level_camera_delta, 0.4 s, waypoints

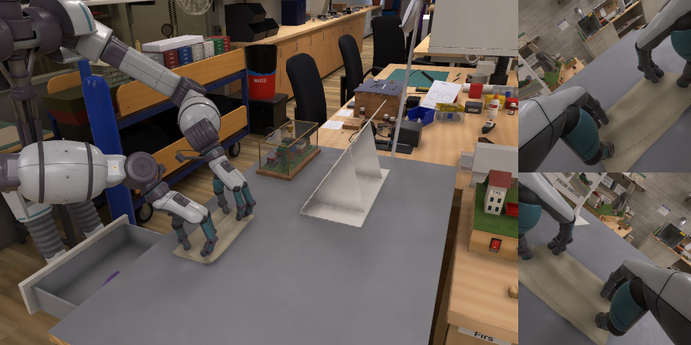R -190 634 873, 3 100 -1, 96 -4 -29, 34, tips 21 32 153, 30 86 155, 6 87 154. L -101 635 1043, 3 100 -2, -80 4 60, 38, tips 22 -29 152, 30 -87 155, 6 -88 154. Base. Camera 1506, -1 44 90, 100 3 0

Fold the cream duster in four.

R499503500500500500511t500490501i500501500m500501500 L496503503500500500516t500511500i500495500m500495500 B500500500
